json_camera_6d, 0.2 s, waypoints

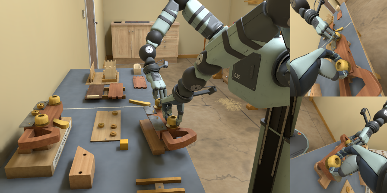R 56 21 990, -1 93 37, 37 35 -86, 33, tips 12 16 105, 20 62 105, 5 61 105, -9 35 48. L 95 80 849, -1 93 37, 55 31 -77, 33, tips 13 -16 104, 20 -61 105, 5 -62 105, -9 -35 47. Base. Camera 1357, 0 -93 -37
{"right": {"position": [0.056, 0.021, 0.990], "rotation": [0.928, -0.131, 0.348, 0.372, 0.350, -0.860], "gripper": 0.033, "thumb": [0.012, 0.016, 0.105], "index": [0.020, 0.062, 0.105], "middle": [0.005, 0.061, 0.105], "ring": [-0.009, 0.035, 0.048]}, "left": {"position": [0.095, 0.080, 0.849], "rotation": [0.835, -0.202, 0.512, 0.551, 0.315, -0.773], "gripper": 0.033, "thumb": [0.013, -0.016, 0.104], "index": [0.020, -0.061, 0.105], "middle": [0.005, -0.062, 0.105], "ring": [-0.009, -0.035, 0.047]}, "base": [0.000, 0.000, 0.000]}

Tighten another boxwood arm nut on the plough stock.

{"right": {"position": [0.055, 0.021, 0.989], "rotation": [0.995, 0.042, -0.090, -0.099, 0.374, -0.922], "gripper": 0.017, "thumb": [0.014, 0.028, 0.102], "index": [0.019, 0.055, 0.104], "middle": [0.005, 0.056, 0.104], "ring": [-0.009, 0.036, 0.047]}, "left": {"position": [0.094, 0.082, 0.849], "rotation": [0.996, -0.030, 0.080, 0.086, 0.373, -0.924], "gripper": 0.018, "thumb": [0.014, -0.034, 0.100], "index": [0.019, -0.054, 0.104], "middle": [0.005, -0.054, 0.104], "ring": [-0.009, -0.036, 0.046]}, "base": [0.000, 0.000, 0.000]}
